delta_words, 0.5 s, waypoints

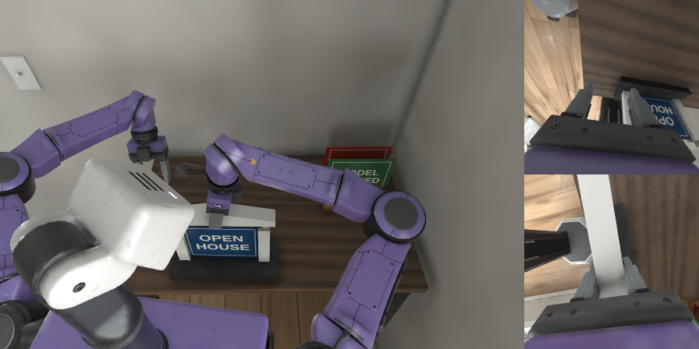R -116 702 489, -19 98 1, 2 0 100, 40. L -312 758 656, 4 94 -34, 100 -4 1, 60. Base. Camera 939, -1 75 66, 100 1 0

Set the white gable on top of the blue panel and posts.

R down 20 away 2 cw 1 close 40 L right 1 up 1 B501500500
